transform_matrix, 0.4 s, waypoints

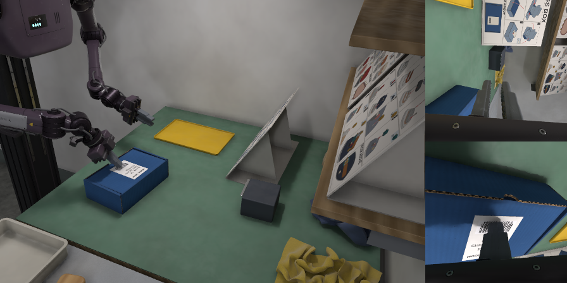R 386 -25 94, 35 38 -86, -34 90 26, 0. L 375 205 160, 97 -6 -25, 25 -2 97, 14. Base. Camera 1123 -863 823, -35 79 -50, 90 42 4
right matrix: -0.873 -0.339 0.350 0.386 -0.200 0.904 0.377 -0.025 -0.445 0.259 -0.857 0.094; gripper: 0.000
left matrix: 0.064 0.253 0.965 0.375 0.998 -0.019 -0.062 0.205 0.003 0.967 -0.253 0.160; gripper: 0.014
base: 0.000 0.000 0.000

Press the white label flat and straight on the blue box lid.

right matrix: -0.876 -0.336 0.346 0.386 -0.200 0.906 0.374 -0.026 -0.439 0.258 -0.861 0.094
left matrix: 0.064 0.255 0.965 0.376 0.998 -0.019 -0.062 0.204 0.002 0.967 -0.255 0.159
